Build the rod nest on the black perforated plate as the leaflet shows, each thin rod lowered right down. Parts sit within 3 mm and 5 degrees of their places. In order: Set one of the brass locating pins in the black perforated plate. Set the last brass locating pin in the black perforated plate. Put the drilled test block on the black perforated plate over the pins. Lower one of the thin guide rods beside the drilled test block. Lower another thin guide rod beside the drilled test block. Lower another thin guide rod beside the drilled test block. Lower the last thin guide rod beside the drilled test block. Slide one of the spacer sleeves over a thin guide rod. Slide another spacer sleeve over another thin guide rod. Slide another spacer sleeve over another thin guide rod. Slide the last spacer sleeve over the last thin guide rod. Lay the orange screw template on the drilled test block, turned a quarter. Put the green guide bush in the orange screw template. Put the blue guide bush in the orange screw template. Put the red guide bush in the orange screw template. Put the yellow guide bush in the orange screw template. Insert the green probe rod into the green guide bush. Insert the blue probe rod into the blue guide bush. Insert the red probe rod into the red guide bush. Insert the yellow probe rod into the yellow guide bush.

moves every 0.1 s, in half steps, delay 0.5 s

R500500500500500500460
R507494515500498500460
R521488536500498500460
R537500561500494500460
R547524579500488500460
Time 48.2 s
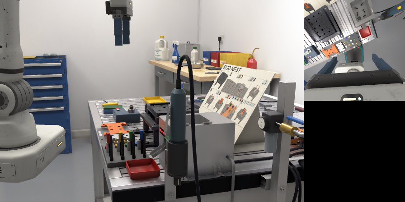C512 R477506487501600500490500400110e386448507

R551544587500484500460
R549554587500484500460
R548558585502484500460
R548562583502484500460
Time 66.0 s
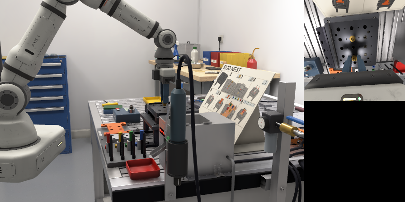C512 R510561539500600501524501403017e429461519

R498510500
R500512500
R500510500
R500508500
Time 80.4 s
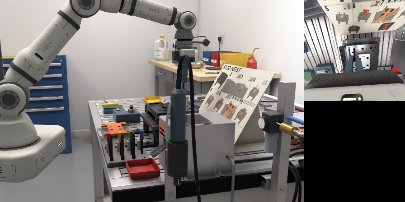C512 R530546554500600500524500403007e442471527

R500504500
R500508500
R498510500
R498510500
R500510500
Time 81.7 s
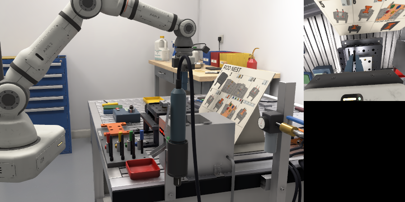C512 R530552554500600501524501403007e443472527

R500502500500500500509
hold
hold
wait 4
R498494499
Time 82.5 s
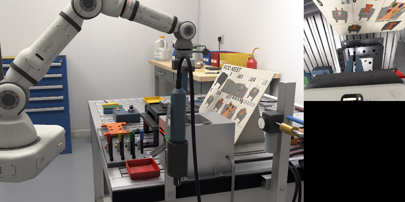C512 R530554554500600501524501403007e444472527

R498468500
R497440495
R484426473
R469430446
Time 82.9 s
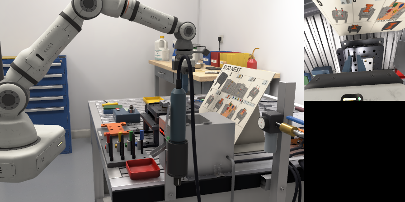C512 R530554554500600501524501403016e444473527

R453452422
R444480410
R443504404
R443514402
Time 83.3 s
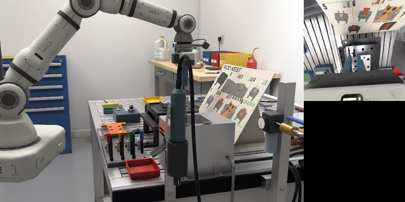C512 R529546553500600501524501403016e442471527

R443522404
R443524404
R445530406
R446534408
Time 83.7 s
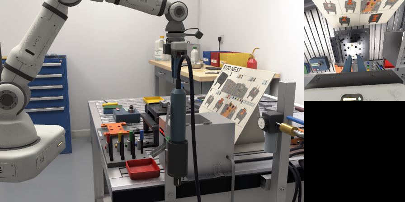C512 R519538536501600501524501403016e431462519

R446540408
R446542410
R447546412
R447552414
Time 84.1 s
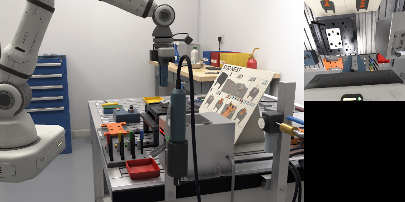C512 R507543515501600501524501403016e420456511

R451558419
R457560428
R469556448
R483546469
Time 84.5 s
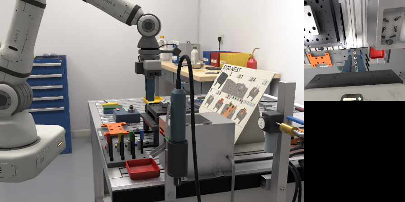C512 R495552496501600501524501403016e412453505

R493528487
hold
hold
hold
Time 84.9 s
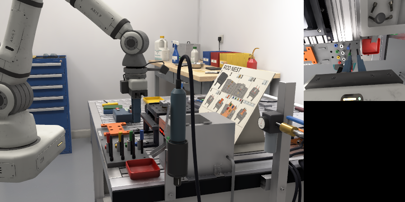C512 R486563481501600501524501403016e411453500

hold
R500512500
R500526500
R500532500
